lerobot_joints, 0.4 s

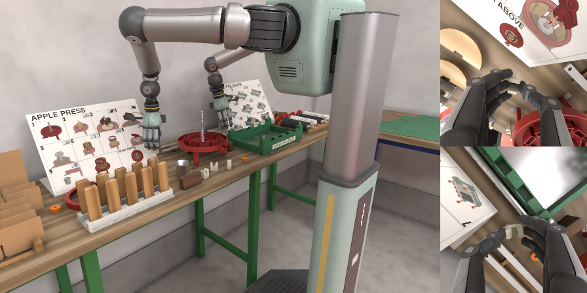R joints 90 8 -121 60 -76 14 -2, 592 -156 93, -13 -19 -97, -81 58 -1, 26, tips 0 -21 144, 23 18 146, 0 23 147, -23 20 146. L joints 97 38 -125 87 -60 7 -95, 568 286 96, 0 1 -100, 59 -81 -1, 11, tips 0 14 145, 23 -11 146, 0 -14 147, -23 -10 146. Torso joints 833. Base. Camera -430 884 499, 67 -66 -34, -70 -71 -1
{"right_j1.pos": 90.3, "right_j2.pos": 8.0, "right_j3.pos": -121.2, "right_j4.pos": 60.3, "right_j5.pos": -75.7, "right_j6.pos": 14.5, "right_j7.pos": -1.9, "right_grip.pos": 21, "right_thumb_x.pos": 0.0, "right_thumb_y.pos": -21.4, "right_thumb_z.pos": 144.2, "right_index_x.pos": 23.0, "right_index_y.pos": 18.3, "right_index_z.pos": 146.0, "right_middle_x.pos": 0.0, "right_middle_y.pos": 22.6, "right_middle_z.pos": 147.1, "right_ring_x.pos": -23.0, "right_ring_y.pos": 19.8, "right_ring_z.pos": 145.7, "left_j1.pos": 96.9, "left_j2.pos": 37.6, "left_j3.pos": -124.7, "left_j4.pos": 86.5, "left_j5.pos": -60.2, "left_j6.pos": 6.8, "left_j7.pos": -95.1, "left_grip.pos": 9, "left_thumb_x.pos": 0.0, "left_thumb_y.pos": 14.2, "left_thumb_z.pos": 144.9, "left_index_x.pos": 23.0, "left_index_y.pos": -10.8, "left_index_z.pos": 145.8, "left_middle_x.pos": 0.0, "left_middle_y.pos": -14.4, "left_middle_z.pos": 146.8, "left_ring_x.pos": -23.0, "left_ring_y.pos": -9.8, "left_ring_z.pos": 145.8, "t1.pos": 832.5, "forward.pos": 0.0, "left.pos": 0.0, "turn_left.pos": 0.0}

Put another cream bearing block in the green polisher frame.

{"right_j1.pos": 94.2, "right_j2.pos": 25.0, "right_j3.pos": -120.1, "right_j4.pos": 75.6, "right_j5.pos": -74.3, "right_j6.pos": 17.4, "right_j7.pos": 32.9, "right_grip.pos": 9, "right_thumb_x.pos": 0.0, "right_thumb_y.pos": -17.7, "right_thumb_z.pos": 143.1, "right_index_x.pos": 23.0, "right_index_y.pos": 18.4, "right_index_z.pos": 146.2, "right_middle_x.pos": 0.0, "right_middle_y.pos": 16.9, "right_middle_z.pos": 145.8, "right_ring_x.pos": -23.0, "right_ring_y.pos": 19.8, "right_ring_z.pos": 145.6, "left_j1.pos": 96.9, "left_j2.pos": 37.7, "left_j3.pos": -124.8, "left_j4.pos": 86.5, "left_j5.pos": -60.1, "left_j6.pos": 6.8, "left_j7.pos": -95.1, "left_grip.pos": 0, "left_thumb_x.pos": 0.0, "left_thumb_y.pos": 9.5, "left_thumb_z.pos": 143.2, "left_index_x.pos": 23.0, "left_index_y.pos": -9.3, "left_index_z.pos": 145.2, "left_middle_x.pos": 0.0, "left_middle_y.pos": -8.6, "left_middle_z.pos": 144.8, "left_ring_x.pos": -23.0, "left_ring_y.pos": -9.7, "left_ring_z.pos": 145.9, "t1.pos": 832.7, "forward.pos": -0.1, "left.pos": -0.1, "turn_left.pos": 0.0}
